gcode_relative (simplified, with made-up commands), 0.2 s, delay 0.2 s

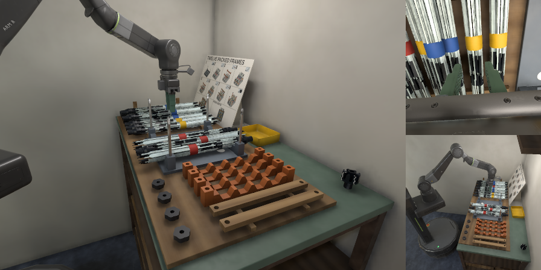R 651 -278 98, 0 0 -100, -70 -72 0, 37. Base. Camera -151 -734 343, 87 34 -37, 37 -93 1

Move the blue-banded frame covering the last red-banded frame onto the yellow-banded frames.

G91 G1 X34.7 Y35.9 Z0.8
